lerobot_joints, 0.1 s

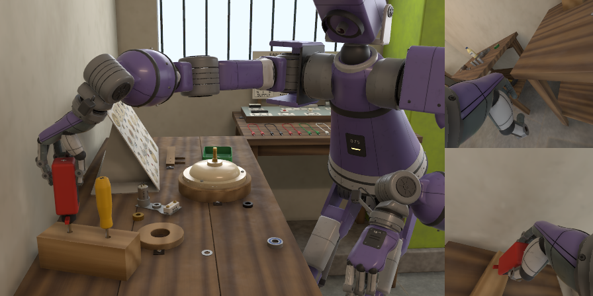R joints 122 18 -81 30 -133 88 -104, 726 -314 189, 1 1 -100, 42 -91 0, 40, tips 14 13 124, 24 64 126, 6 70 125, -10 41 63. L joints 35 46 -31 134 13 -80 50, 421 183 -23, 3 0 -100, -100 1 -3, 23, tips 17 -20 106, 16 -74 108, 6 -43 74, -10 -40 66. Torso joints 377. Base. Camera 1198 451 509, -75 -59 -29, -62 79 1
{"right_j1.pos": 122.4, "right_j2.pos": 17.5, "right_j3.pos": -81.1, "right_j4.pos": 30.2, "right_j5.pos": -133.1, "right_j6.pos": 87.6, "right_j7.pos": -103.5, "right_grip.pos": 41, "right_thumb_x.pos": 14.4, "right_thumb_y.pos": 12.6, "right_thumb_z.pos": 124.1, "right_index_x.pos": 23.8, "right_index_y.pos": 64.2, "right_index_z.pos": 125.5, "right_middle_x.pos": 5.8, "right_middle_y.pos": 70.3, "right_middle_z.pos": 124.8, "right_ring_x.pos": -10.2, "right_ring_y.pos": 41.0, "right_ring_z.pos": 63.2, "left_j1.pos": 34.7, "left_j2.pos": 46.4, "left_j3.pos": -31.0, "left_j4.pos": 133.6, "left_j5.pos": 13.0, "left_j6.pos": -79.5, "left_j7.pos": 50.0, "left_grip.pos": 24, "left_thumb_x.pos": 16.5, "left_thumb_y.pos": -20.3, "left_thumb_z.pos": 106.4, "left_index_x.pos": 16.4, "left_index_y.pos": -73.7, "left_index_z.pos": 107.7, "left_middle_x.pos": 6.2, "left_middle_y.pos": -43.4, "left_middle_z.pos": 74.1, "left_ring_x.pos": -9.8, "left_ring_y.pos": -40.3, "left_ring_z.pos": 65.8, "t1.pos": 377.0, "forward.pos": 0.0, "left.pos": 0.0, "turn_left.pos": 0.0}

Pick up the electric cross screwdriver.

{"right_j1.pos": 122.6, "right_j2.pos": 17.1, "right_j3.pos": -81.2, "right_j4.pos": 29.6, "right_j5.pos": -133.1, "right_j6.pos": 87.6, "right_j7.pos": -103.7, "right_grip.pos": 26, "right_thumb_x.pos": 18.4, "right_thumb_y.pos": 56.2, "right_thumb_z.pos": 111.1, "right_index_x.pos": 20.0, "right_index_y.pos": 40.2, "right_index_z.pos": 116.5, "right_middle_x.pos": 5.8, "right_middle_y.pos": 48.5, "right_middle_z.pos": 116.8, "right_ring_x.pos": -10.2, "right_ring_y.pos": 41.0, "right_ring_z.pos": 60.9, "left_j1.pos": 34.7, "left_j2.pos": 46.4, "left_j3.pos": -30.9, "left_j4.pos": 133.6, "left_j5.pos": 13.1, "left_j6.pos": -79.4, "left_j7.pos": 49.9, "left_grip.pos": 24, "left_thumb_x.pos": 16.6, "left_thumb_y.pos": -20.5, "left_thumb_z.pos": 106.5, "left_index_x.pos": 16.3, "left_index_y.pos": -74.2, "left_index_z.pos": 107.9, "left_middle_x.pos": 6.2, "left_middle_y.pos": -43.5, "left_middle_z.pos": 73.3, "left_ring_x.pos": -9.8, "left_ring_y.pos": -40.1, "left_ring_z.pos": 65.2, "t1.pos": 377.0, "forward.pos": -0.1, "left.pos": 0.0, "turn_left.pos": 0.0}
